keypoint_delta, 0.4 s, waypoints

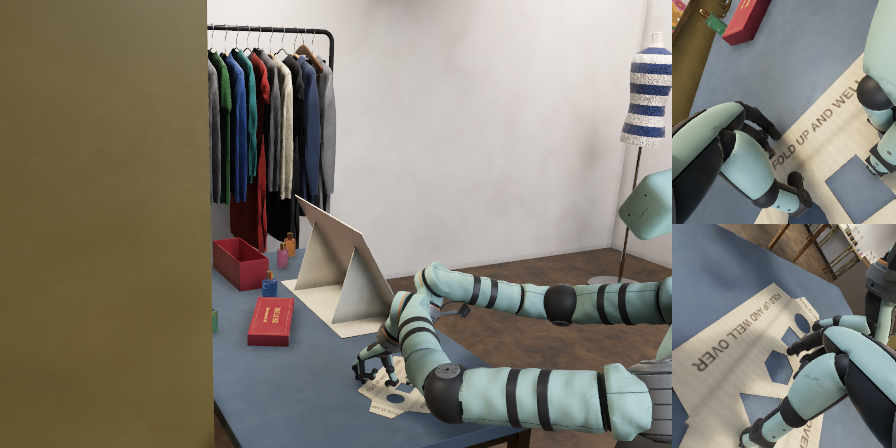R 204 699 1331, 0 100 1, -49 1 -87, 63, tips 13 -12 102, 14 89 104, 5 37 62. L 109 702 1265, 13 99 -7, 86 -15 -49, 27, tips 13 -13 90, 13 -69 93, 5 -37 63. Base. Camera 707, 1 27 96, 100 -3 0

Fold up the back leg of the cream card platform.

R499517498498498492513502518t501507501i503484504m500500500 L503489498488501508514497493t500500500i501508498m500500500 B500500500
